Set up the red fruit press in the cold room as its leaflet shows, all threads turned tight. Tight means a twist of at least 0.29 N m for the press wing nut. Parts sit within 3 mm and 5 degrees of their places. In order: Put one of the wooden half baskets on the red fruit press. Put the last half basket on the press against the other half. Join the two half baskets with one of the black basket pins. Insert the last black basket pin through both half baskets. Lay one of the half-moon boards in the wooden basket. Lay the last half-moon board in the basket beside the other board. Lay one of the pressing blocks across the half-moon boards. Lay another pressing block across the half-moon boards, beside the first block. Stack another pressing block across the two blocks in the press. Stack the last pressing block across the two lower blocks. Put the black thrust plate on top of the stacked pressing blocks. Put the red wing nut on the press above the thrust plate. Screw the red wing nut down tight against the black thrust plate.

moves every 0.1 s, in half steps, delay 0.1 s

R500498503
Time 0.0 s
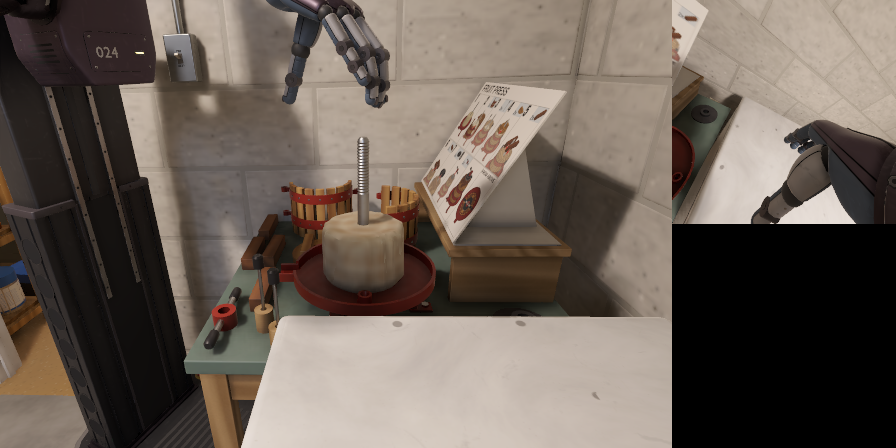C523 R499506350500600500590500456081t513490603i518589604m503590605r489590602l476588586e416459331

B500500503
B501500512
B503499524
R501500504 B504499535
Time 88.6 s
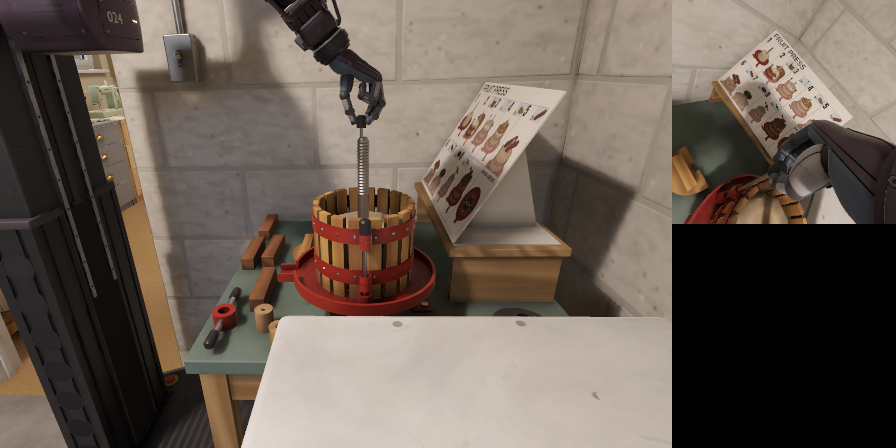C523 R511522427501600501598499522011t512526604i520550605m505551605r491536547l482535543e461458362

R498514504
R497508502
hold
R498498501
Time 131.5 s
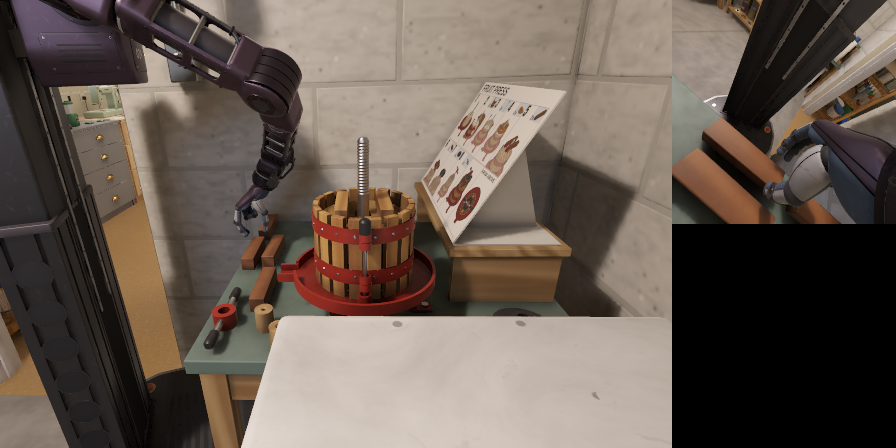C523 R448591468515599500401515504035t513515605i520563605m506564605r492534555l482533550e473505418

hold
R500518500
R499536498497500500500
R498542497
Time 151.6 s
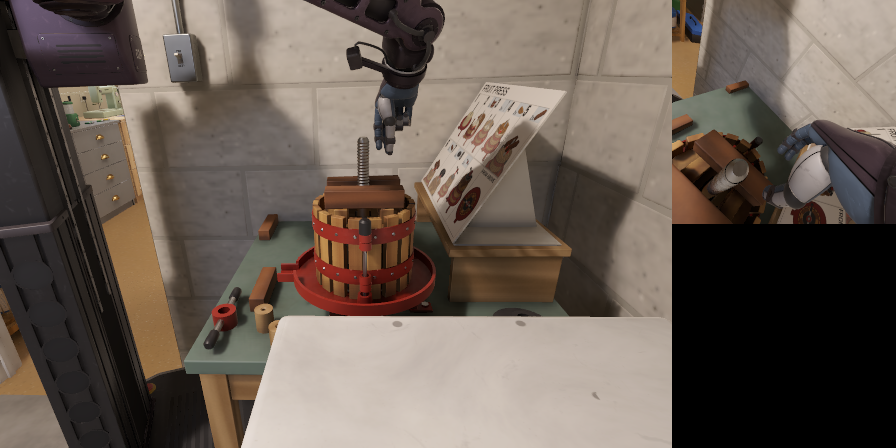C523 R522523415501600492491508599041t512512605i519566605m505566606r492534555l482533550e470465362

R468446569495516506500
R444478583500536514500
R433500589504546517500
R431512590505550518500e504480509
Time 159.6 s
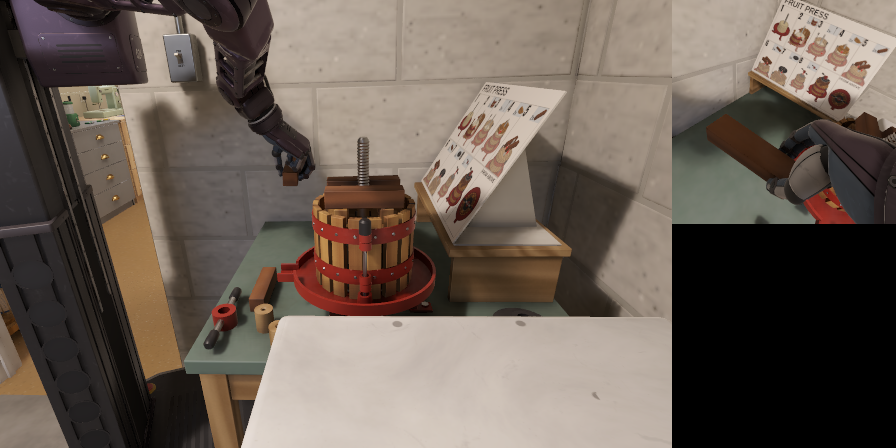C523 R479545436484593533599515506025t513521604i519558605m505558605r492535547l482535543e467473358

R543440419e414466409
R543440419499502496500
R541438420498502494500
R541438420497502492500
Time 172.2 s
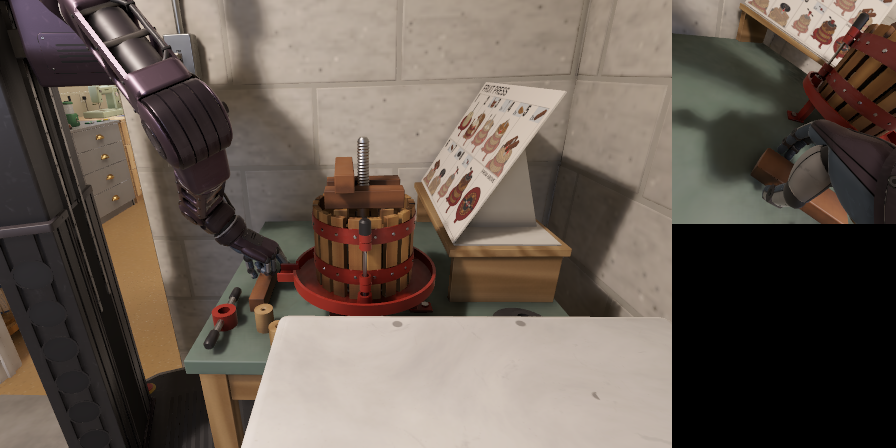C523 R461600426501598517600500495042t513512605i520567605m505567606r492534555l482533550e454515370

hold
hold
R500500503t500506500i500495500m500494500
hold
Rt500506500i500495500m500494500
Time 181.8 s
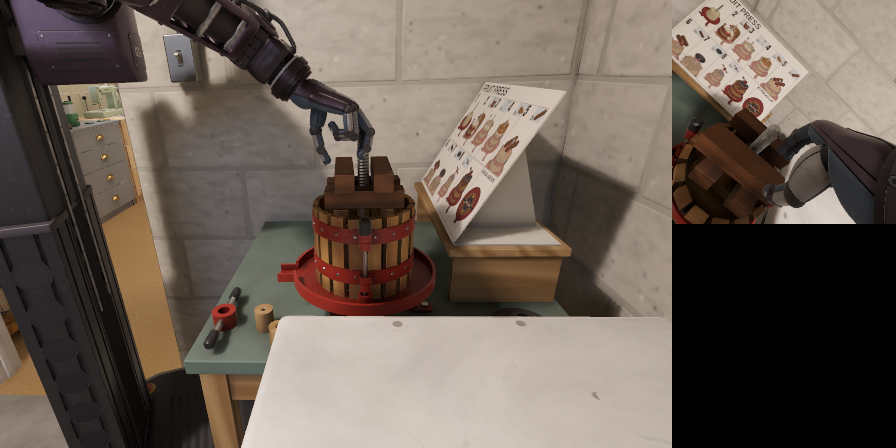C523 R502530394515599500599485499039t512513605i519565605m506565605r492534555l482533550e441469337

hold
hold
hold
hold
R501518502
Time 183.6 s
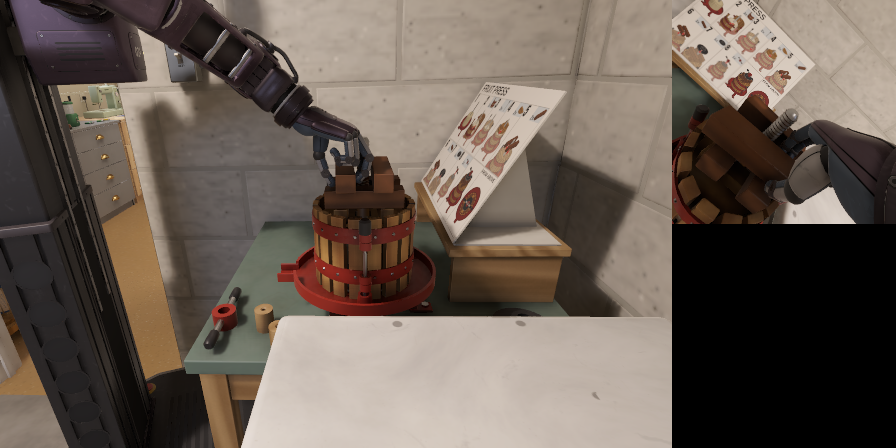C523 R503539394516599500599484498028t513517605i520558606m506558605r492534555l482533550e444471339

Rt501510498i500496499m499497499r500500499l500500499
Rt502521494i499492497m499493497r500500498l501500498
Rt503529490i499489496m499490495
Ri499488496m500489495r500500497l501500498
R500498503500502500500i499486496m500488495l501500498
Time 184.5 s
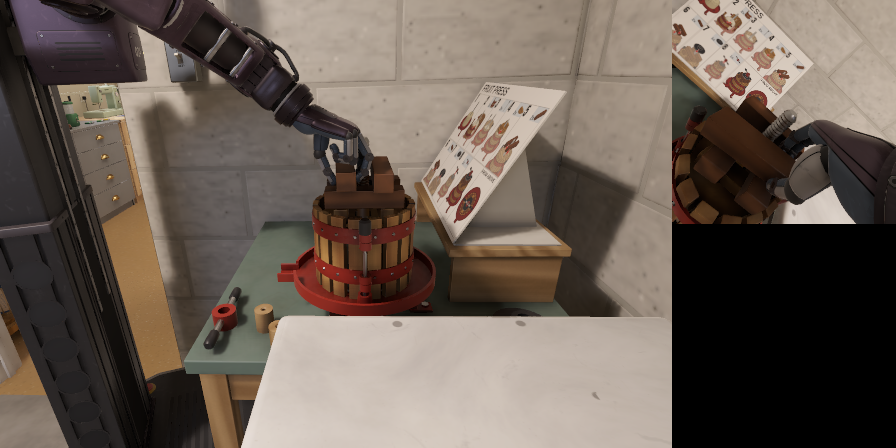C523 R503539394516599500599484496025t512521604i520558605m506558605r492533551l482533546e444471339

R498502501500502500500
Rr500500498l500501498
hold
hold
hold
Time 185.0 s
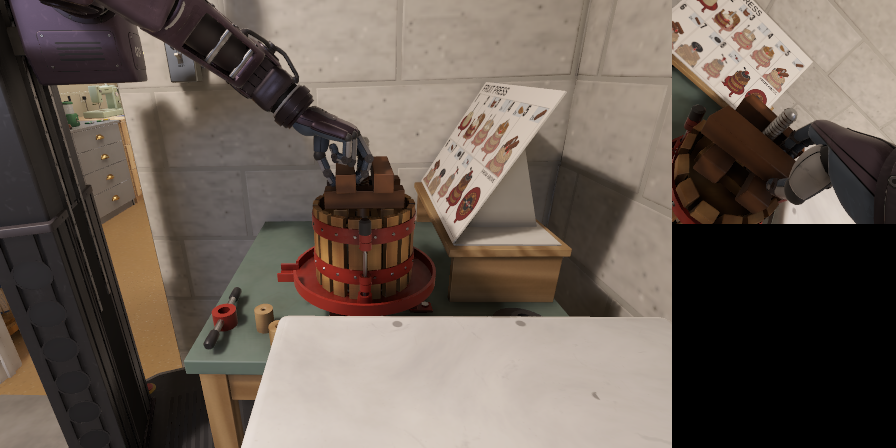C523 R503539393516599500599484495025t512520604i520558605m506558605r492533549l482534544e444471339

Rt502514496i499493498m499493498
Rt500499500i500499500m500499500
Rt500498500i500502500m500502500
Rt500496500i500504500m500504500
Rt500497500i500505500m500505500
hold
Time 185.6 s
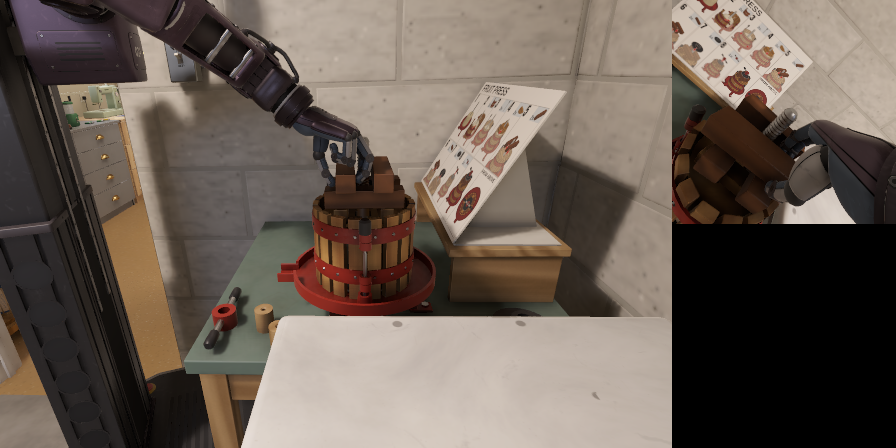C523 R503539393516599500599484495032t512517604i520561605m506562605r492533549l482534544e444471339

Rt500498500i500501500m500501500r500500503l500500502
Rl500500503
Rr500499503l500499502
Rr500501503l500499504
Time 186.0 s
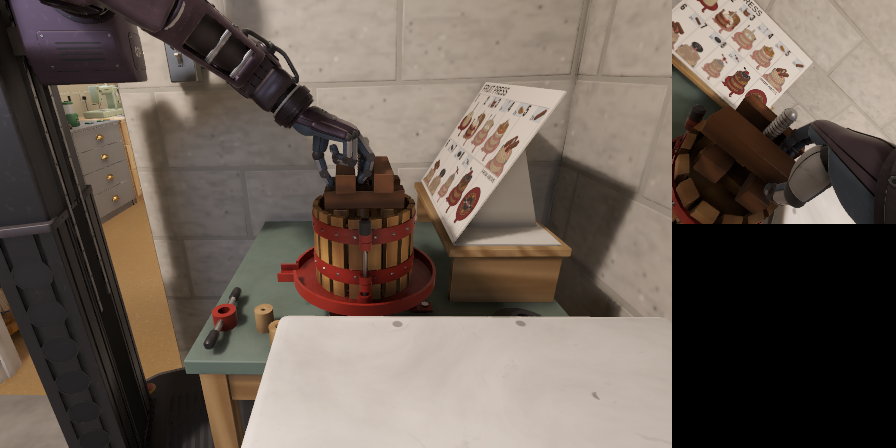C523 R503539393516599500599484495035t512515604i520563605m506563605r492533551l482533546e444472339

Rr500501503
Rr500501503
Rt500501500
R500490503l501500501
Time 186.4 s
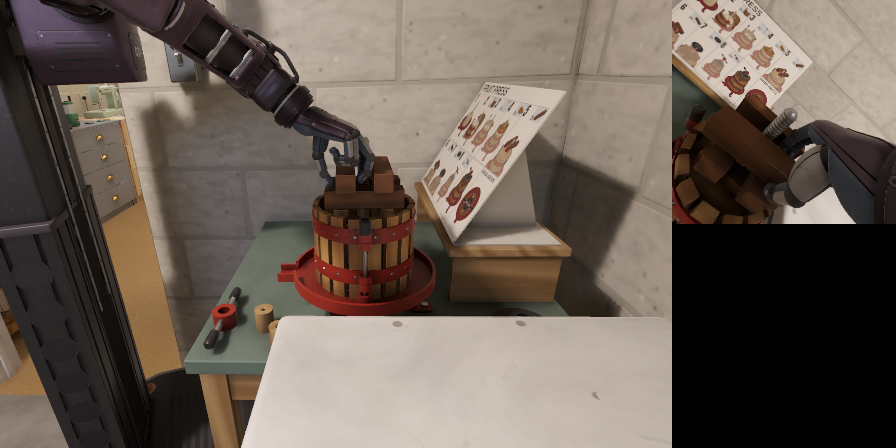C523 R503539393516599500599484495035t512515604i520563605m506563605r492534555l482533549e444472339

R500472503
R501452502
R500436500i500501500
R508422497498498501500
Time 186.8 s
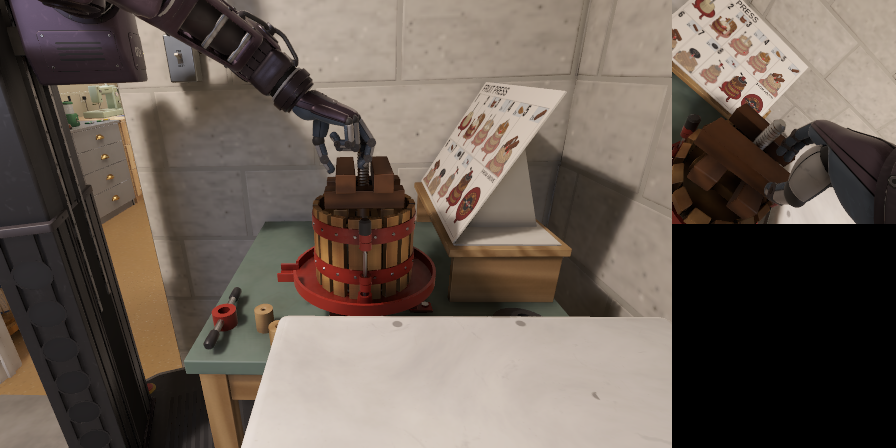C523 R503530393516599500599484495035t512516604i520563605m506563605r492534555l483532550e442469337

R519412492500494503500
R541428479499488506500
R567462463499480508500
R586490455500474510500
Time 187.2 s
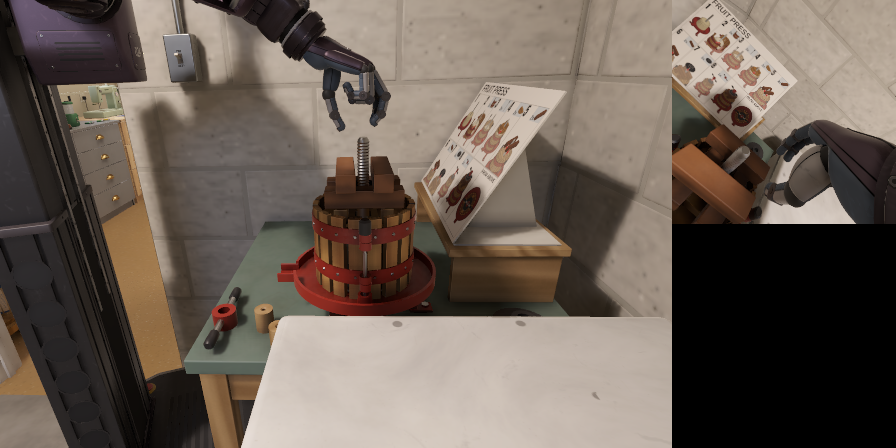C523 R511516388512599500599488504035t512516604i520563605m506563605r492534555l483532550e439466336

R590504451500472510500
R592506450497474510500
R589504450496474508500
R584504453496474508500
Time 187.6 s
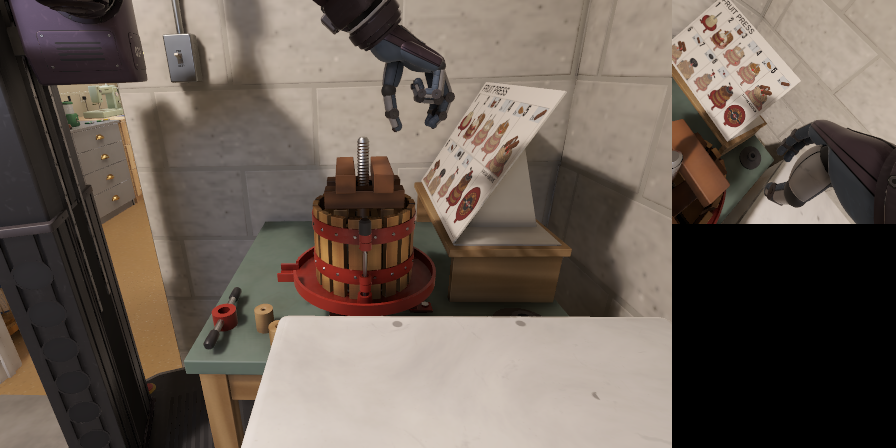C523 R531517377504600501597496524035t512516604i520563605m506563605r492534555l483532550e447466341

R578504458497476507500
R555504471498482504500
R525502487
hold
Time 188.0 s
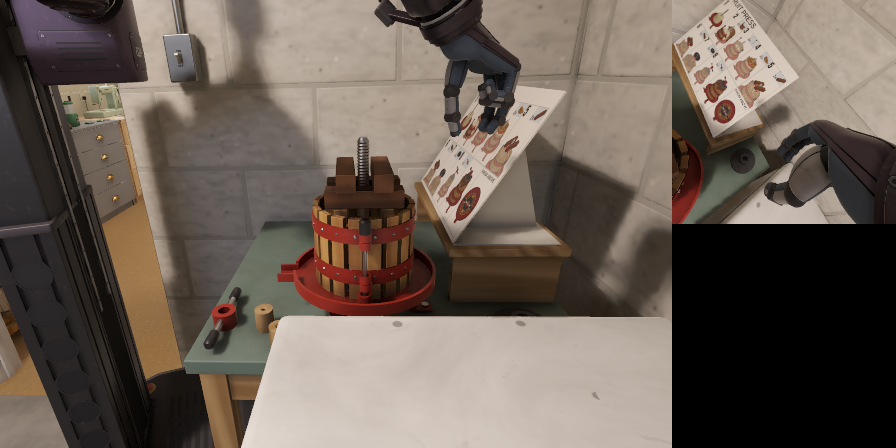C523 R543518371500600501593500536035t512516604i520564605m506563605r492534555l483532550e457467347

hold
hold
hold
B501500500
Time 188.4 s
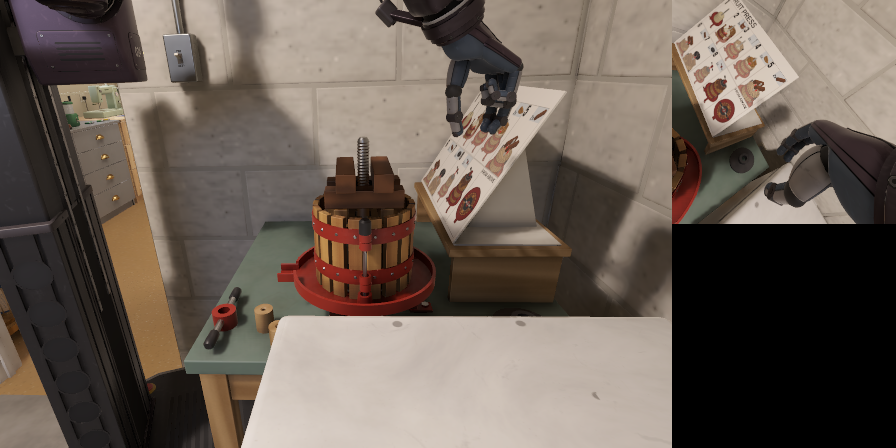C523 R543518371500600500593500536035t512516604i520564605m506563605r492534555l483532550e457467347

B509497504
B523491510
B537486517
R515510504500500503500 B546483521
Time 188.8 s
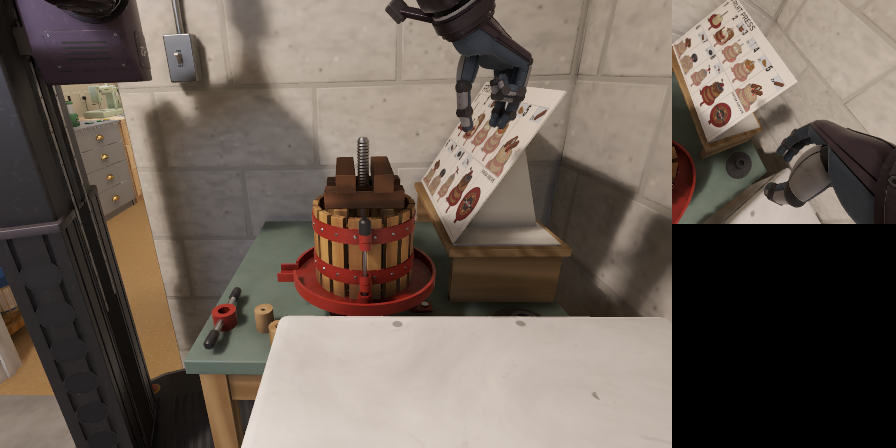C523 R552517375501600500592499538035t512516604i520564605m506563605r492534555l483532550e469467349

B548482521
B543483519
R491492501 B532488515
R486490500 B517494508
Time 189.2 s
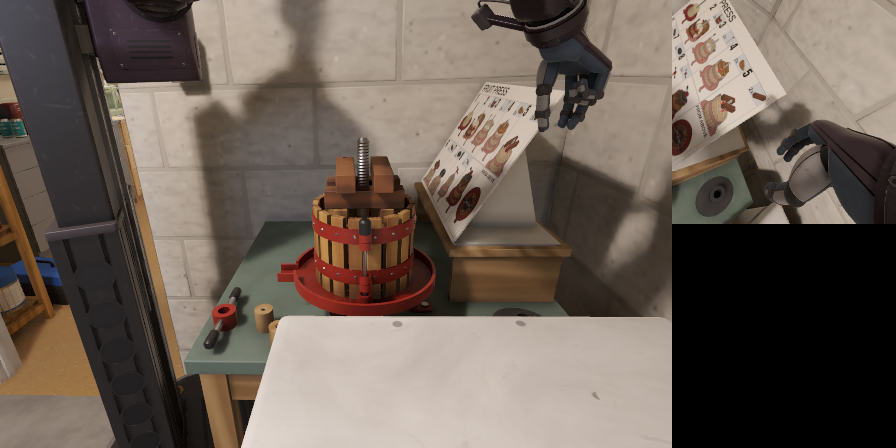C523 R579519384499600500590501544035t512516604i520564605m506563605r492534555l483532550e494467353

hold
hold
hold
hold
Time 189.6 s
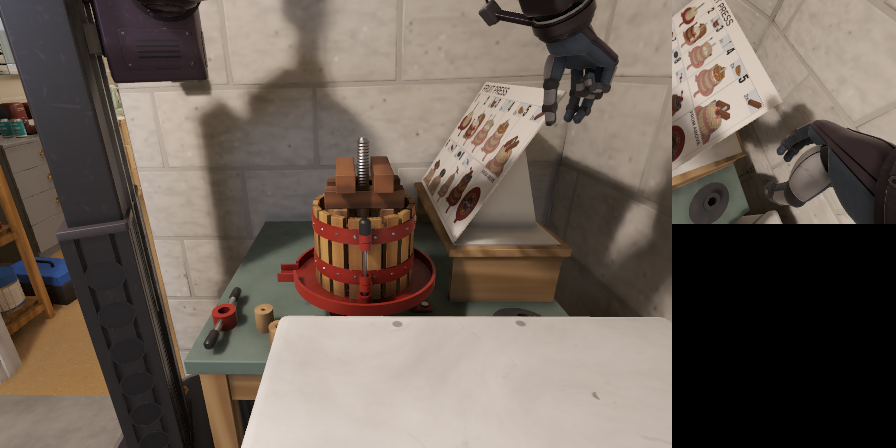C523 R577517385500600500590500544035t512516604i520564605m506563605r492534555l483532550e495467353

hold
hold
hold
hold
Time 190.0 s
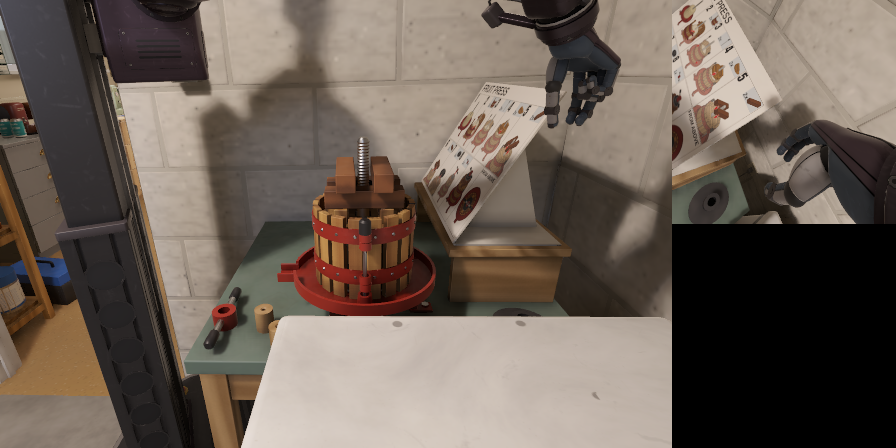C523 R579518385500600500590500544035t512516604i520564605m506563605r492534555l483532550e495467354

hold
hold
hold
R498502501
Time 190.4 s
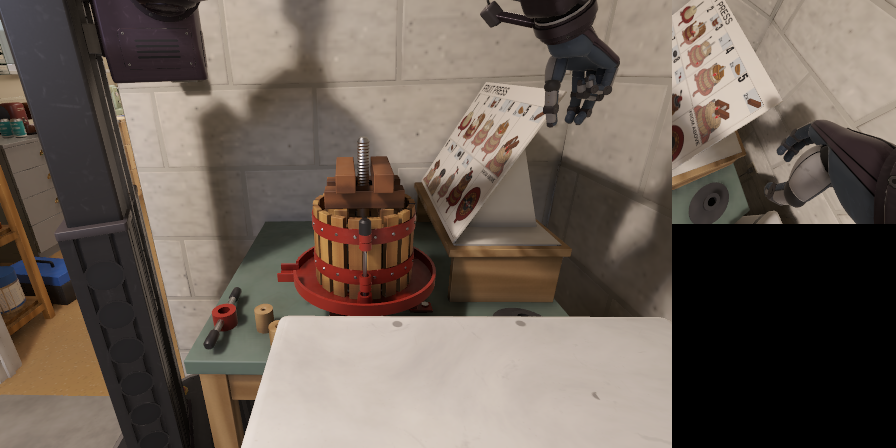C523 R579518385500600500590500544035t512516604i520564605m506563605r492534555l483532550e495467354

R498506501e500508500
R497514502e500516500
R497522502e500526500
R498530501e500534500
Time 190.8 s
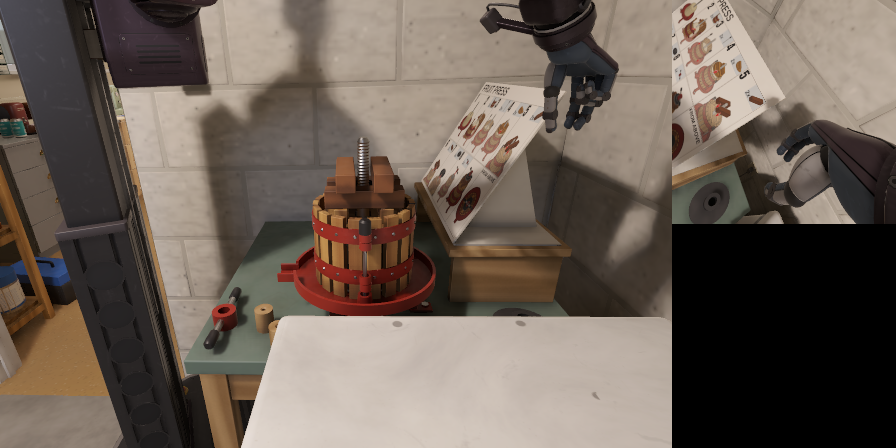C523 R579521385500600500590500544035t512516604i520564605m506563605r492534555l483532550e495470354

R498538501e500542500
R498544501e500546500
R497552502e500548500
R497558502e501550502
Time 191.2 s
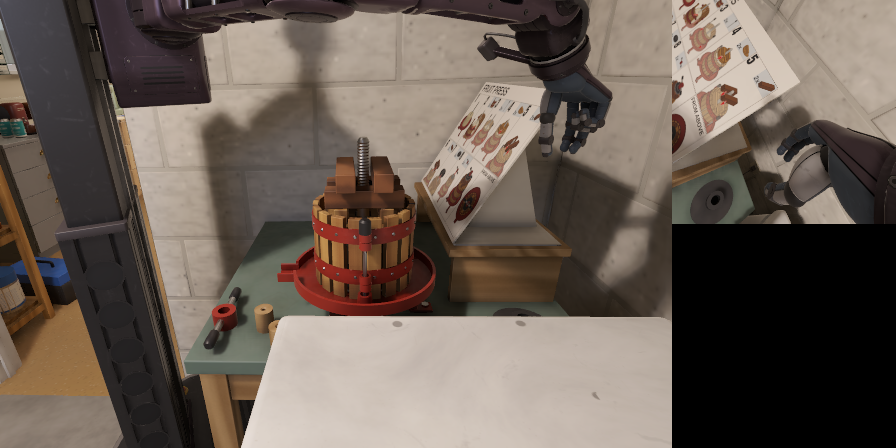C523 R579531385500600500590500544035t512516604i520564605m506563605r492534555l483532550e495480354

R497546502e500544500
R498536501e500538500
R498532501e500536500
R500536503e501538502
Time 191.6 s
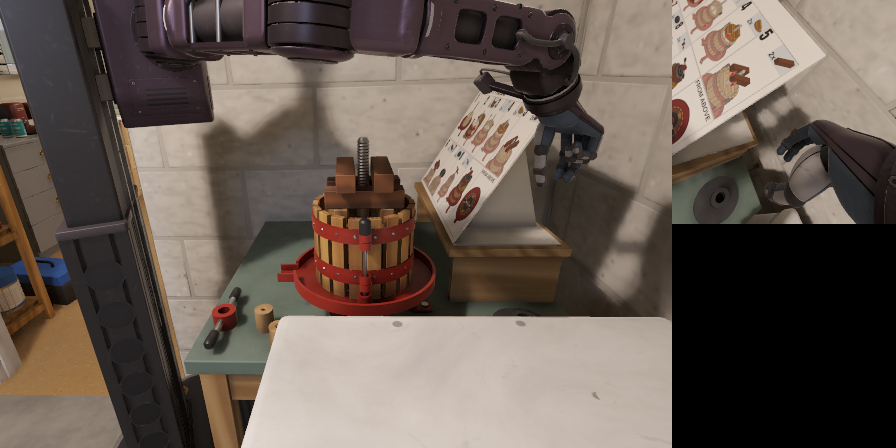C523 R579540385500600500590500544035t512516604i520564605m506563605r492534555l483532550e495489354

R498536504e500540500
R497540502e500544500
R497538500e499540498
R498542501e500542500
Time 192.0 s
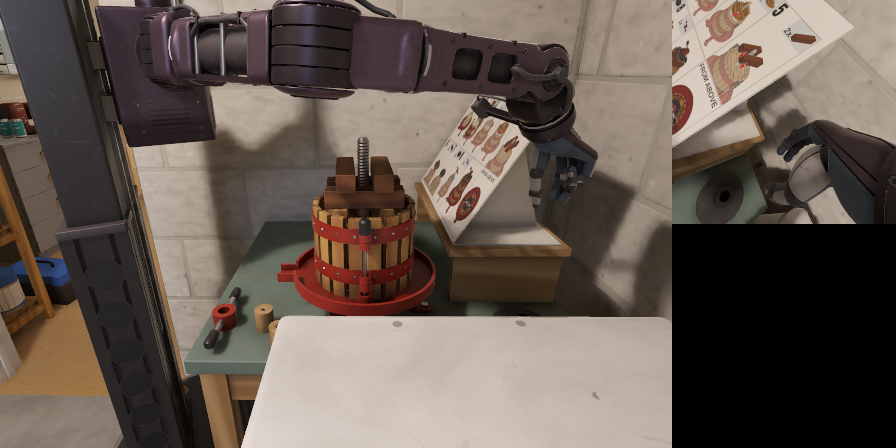C523 R579550385500600500590500544035t512516604i520564605m506563605r492534555l483532550e495497354

R498540501e500546500
R498542501e500546500
R498544501e500544500
R497544502e500546500
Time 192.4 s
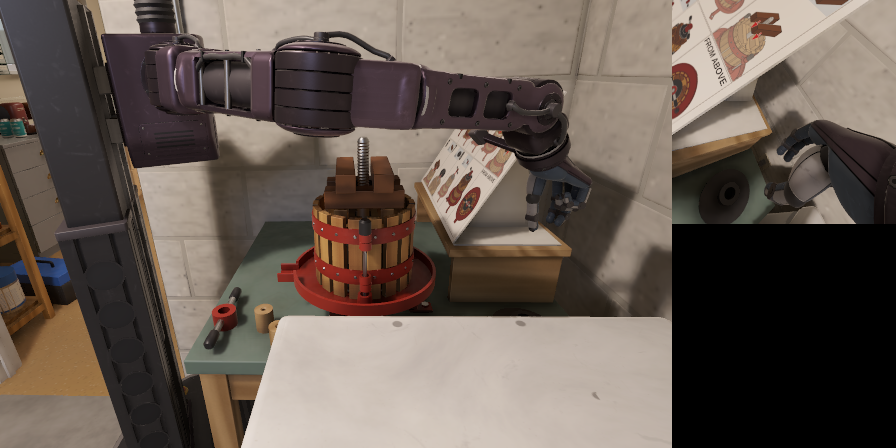C523 R579560385500600500590500544035t512516604i520564605m506563605r492534555l483532550e495507354

R497544502e500546500
R498538501e500542500
R500536503e501540502
R498538501e500540500
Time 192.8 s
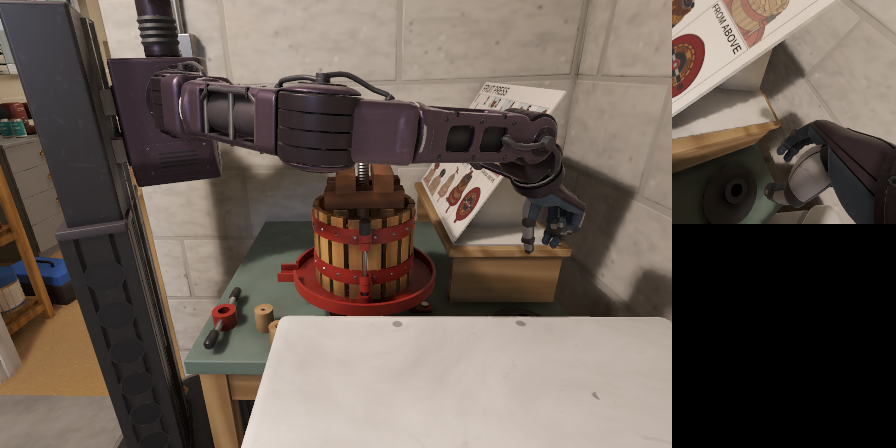C523 R579569385500600500590500544035t512516604i520564605m506563605r492534555l483532550e495516354

R498540501e500540500
R498542501e500544500
R497544502e500546500
R498536501e500540500
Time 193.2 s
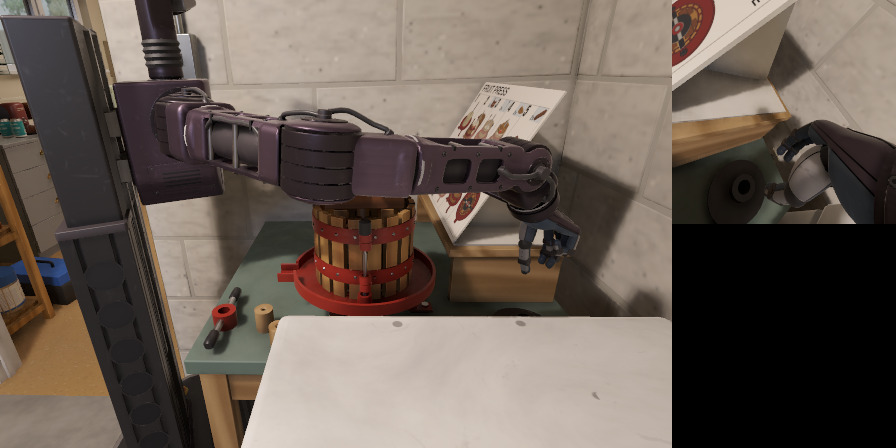C523 R578578385500600500590500544035t512516604i520564605m506563605r492534555l483532550e495525354

R498534501e500538500
R498538501e500540500
R497542502e500544500
R498538501e500540500
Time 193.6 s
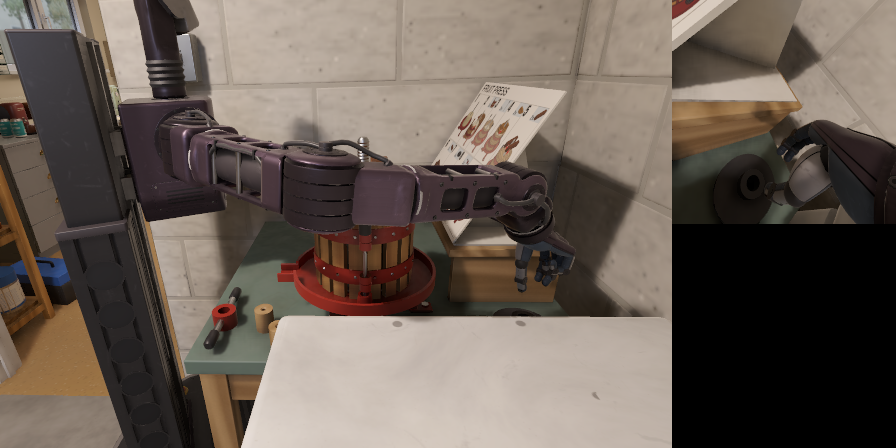C523 R578585385500600500590500544035t512516604i520564605m506563605r492534555l483532550e495534354

R498534501e500536500
R498530501e500536500
R498526501e500536500
R498516501e499526498
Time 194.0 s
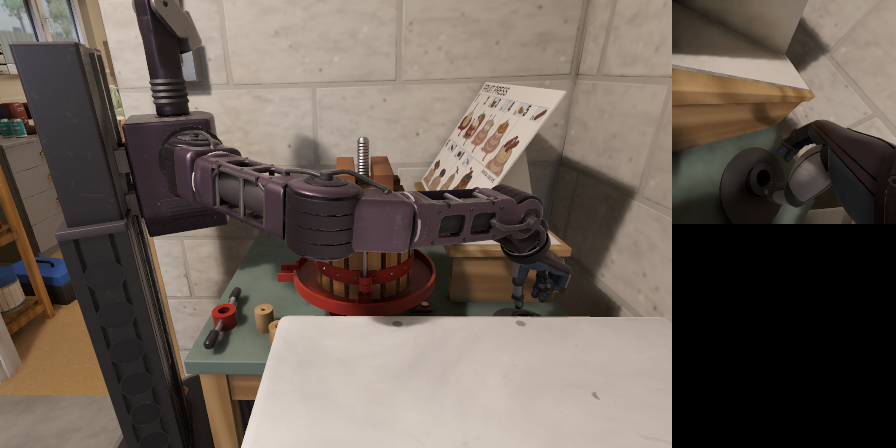C523 R579592385500600500590500544035t512516604i520564605m506563605r492534555l483532550e495542354

R497508502
hold
R498500501
hold
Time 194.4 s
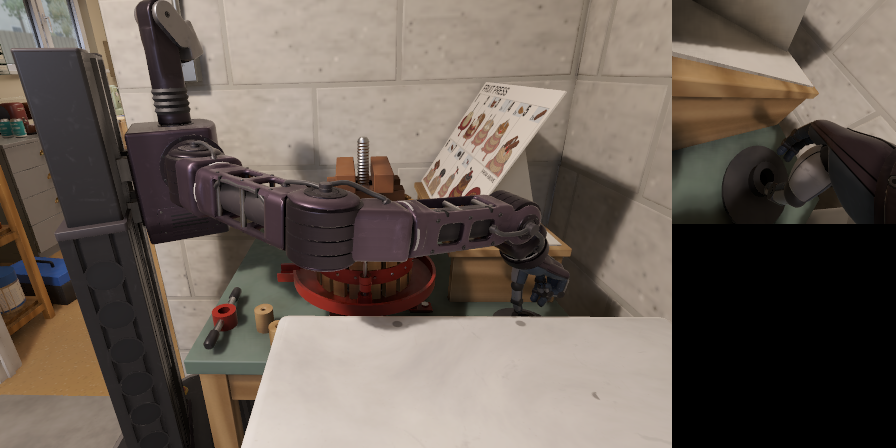C523 R578593385500600500590500544035t512516604i520564605m506563605r492534555l483532550e495543354

hold
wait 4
R497502502500498500500t500491500i500508500m500509500
R496504501500496500500
R496506501500494500500
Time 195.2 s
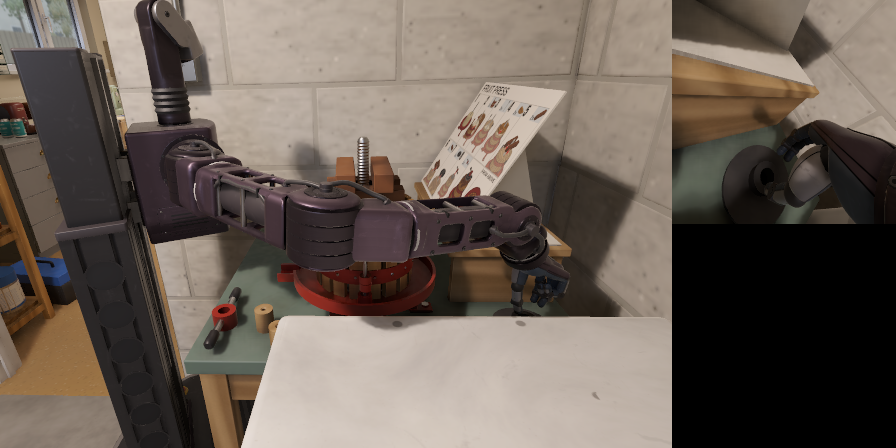C523 R578594385500600500589500545042t512512604i520567605m506567605r492534555l483532550e495543354

R496506501500494500500
R496514501500494500500
R496522501500494500500
R497528502
